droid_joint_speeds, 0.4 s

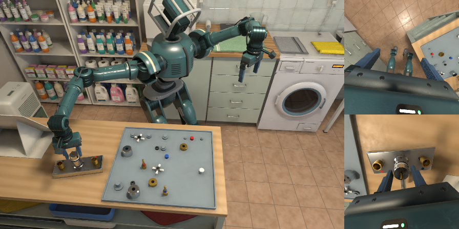R joints 66 111 -77 68 101 -85 -18, 170 -742 968, -1 0 -100, -41 -91 1, 48. L joints 122 18 -96 69 -63 105 -127, 494 86 1192, 0 0 -100, 0 -100 0, 110. Torso joints 382. Base. Camera 995 -834 1837, -56 48 -68, 66 75 -2

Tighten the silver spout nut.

[0.12, -0.01, -0.04, -0.01, -0.05, -0.05, -2.10, 0.56, 0.00, 0.00, 0.00, 0.00, 0.00, 0.00, 0.00, 0.00, -0.002, 0.000, 0.000, 0.000]
